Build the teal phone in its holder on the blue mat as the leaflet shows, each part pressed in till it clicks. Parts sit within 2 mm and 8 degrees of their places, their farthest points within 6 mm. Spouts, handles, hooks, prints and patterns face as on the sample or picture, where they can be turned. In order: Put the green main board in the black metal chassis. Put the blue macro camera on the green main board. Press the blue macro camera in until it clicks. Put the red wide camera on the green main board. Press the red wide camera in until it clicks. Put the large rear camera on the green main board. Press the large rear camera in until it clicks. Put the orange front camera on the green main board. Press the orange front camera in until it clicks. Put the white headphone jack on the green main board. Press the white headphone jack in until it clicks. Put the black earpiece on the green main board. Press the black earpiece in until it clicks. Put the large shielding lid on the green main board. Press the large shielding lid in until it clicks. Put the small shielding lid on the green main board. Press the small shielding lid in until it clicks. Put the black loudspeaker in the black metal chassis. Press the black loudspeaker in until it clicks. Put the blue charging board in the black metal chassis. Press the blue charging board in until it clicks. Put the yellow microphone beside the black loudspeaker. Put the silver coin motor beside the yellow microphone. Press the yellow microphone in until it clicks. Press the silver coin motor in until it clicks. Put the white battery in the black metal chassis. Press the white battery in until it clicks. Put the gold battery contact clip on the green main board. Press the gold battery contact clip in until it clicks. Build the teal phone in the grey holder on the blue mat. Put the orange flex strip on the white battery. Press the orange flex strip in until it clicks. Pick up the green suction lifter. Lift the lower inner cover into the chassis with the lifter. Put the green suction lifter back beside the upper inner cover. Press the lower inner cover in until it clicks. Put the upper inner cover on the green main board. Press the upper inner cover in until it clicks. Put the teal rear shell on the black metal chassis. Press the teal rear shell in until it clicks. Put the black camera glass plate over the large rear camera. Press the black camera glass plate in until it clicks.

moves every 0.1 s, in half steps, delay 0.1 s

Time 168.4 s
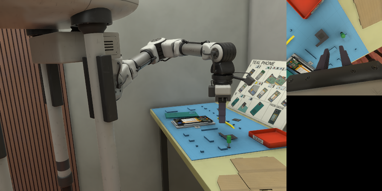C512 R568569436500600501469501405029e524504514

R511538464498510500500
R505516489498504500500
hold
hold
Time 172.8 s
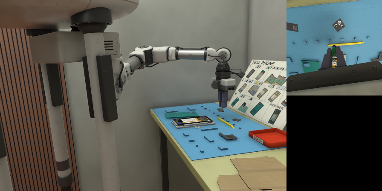C512 R590572506499600500533500406012e503510529

R533510622500466498500e515514498
R535512622500466498500e520520495
R534516618502468499500e533522490
R527518596502474500500e532522487
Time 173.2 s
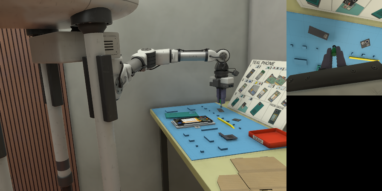C512 R597575534500600499557500418012e507515528

R518518566502482500500e530518489
R510512533
R505506512
R502500500500500498500
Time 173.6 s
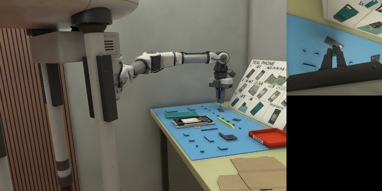C512 R599578543500600500563500423012e511517527

hold
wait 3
R500500498
R502500499
hold
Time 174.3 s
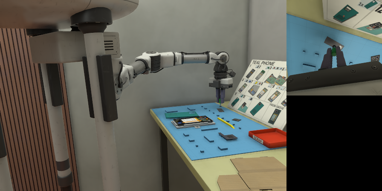C512 R599578543500600500564500423012e511517527

hold
hold
R500512500500482500500
R500522500500466500500
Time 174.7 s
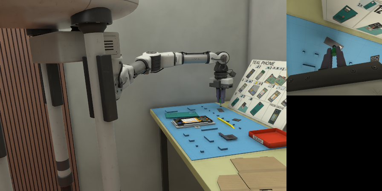C512 R600578543500600500563500423012e511517527

R500526500500462500500
R500522500500468500500
R500516502500482500500
R500510500
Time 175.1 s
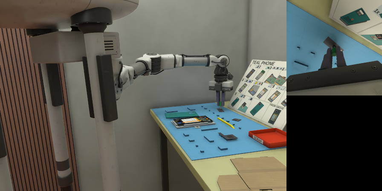C512 R600582543500600500580500439012e511519527

hold
R500506500500500500500
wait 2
R500486500e500488498
R498466500500502500500e499476498
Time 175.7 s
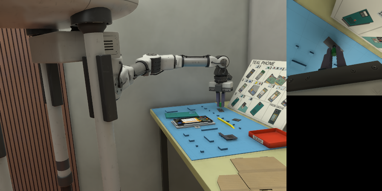C512 R600583543500600500581500442012e511520527

R488458491500516500500e487472503
R472468479500536500500e470478513
R455480466500562500500e449482522
R439488456500580502500e435486527
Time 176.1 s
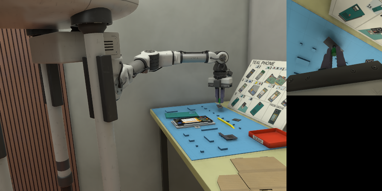C512 R597576541500600500574500433012e508515528

R433492448500590502500e432490526
R431492446500592502500e433492522
R431494446498592501500e435496519
R431494446498592501500e436498517
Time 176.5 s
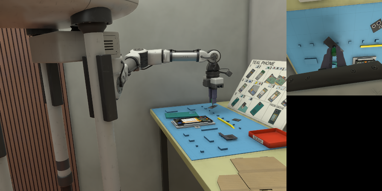C512 R584574531500600501524501403012e494513533

R431496446500592502500e436500515
R429498445500594502500e443504512
R431500447500594502500e444508511
R431502447498592501500e446510509
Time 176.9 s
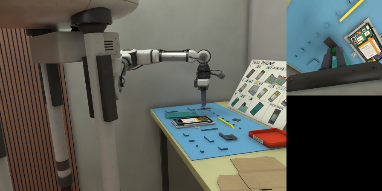C512 R570573520500600500460501408012e482513536

R431504447500592502500e449512508
R431504446500592502500e451512506
R433508446500592502500e451516506
R433508448498592501500e456518503
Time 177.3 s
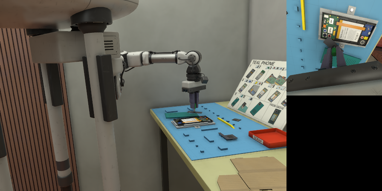C512 R556574509500600500412500452012e471515538

R431508447498592501500e454520503
R433510448500588502500e460522502
R447506458500572500500e469516500
R462502470500552500500
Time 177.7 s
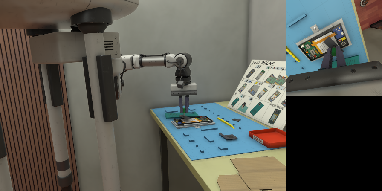C512 R541576497500600500402500521012e461519539

R481500485498528501500
hold
R500500500500500500500
hold
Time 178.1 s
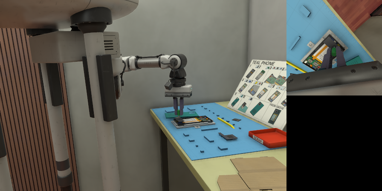C512 R537576495499600499407500538012e459520539

hold
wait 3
R500502502
hold
hold
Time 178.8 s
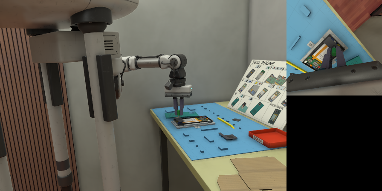C512 R537576495500600500407500537012e459520539

hold
R498502500501500494500
R496506501501500490500
R496508501501500490500
R498510500
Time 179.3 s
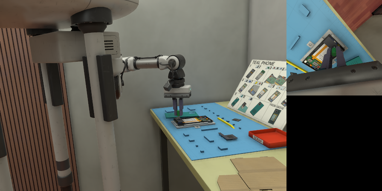C512 R537577495503600500407503537012e456521539

hold
R500506500
R500508500506500501500
R500510498512500503500
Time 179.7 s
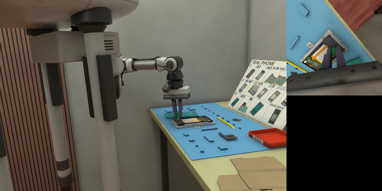C512 R537578495506600500407505537012e455523539

R501510496522500503500
R501510496530500505500
R501510496528500505500
R501508496521500505500e547464495
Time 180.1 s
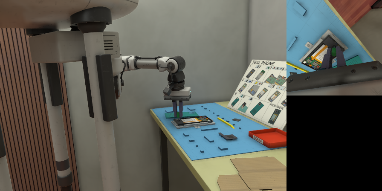C512 R537578494503599517407497537012e465515538

R500502498512500503500
R500494500502500500500
R499484504482500498500
R499476506470500497500
